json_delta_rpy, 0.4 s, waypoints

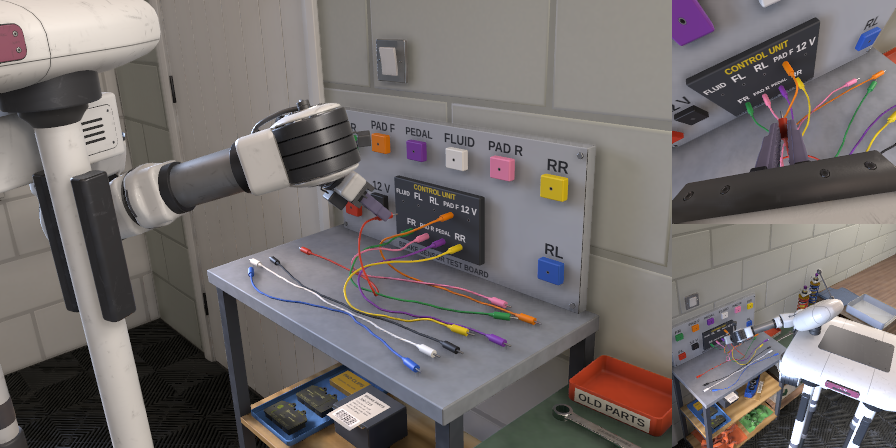R 723 -205 149, 56 -42 -71, -60 -80 0, 11. Camera -344 -784 572, 79 51 -34, 52 -85 -7

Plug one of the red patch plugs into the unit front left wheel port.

{"arm": {"position": {"x": 50.2, "y": 13.0, "z": -14.7}, "rotation": {"roll": 0.3, "pitch": 0.0, "yaw": 13.7}, "grip": 0.00}}
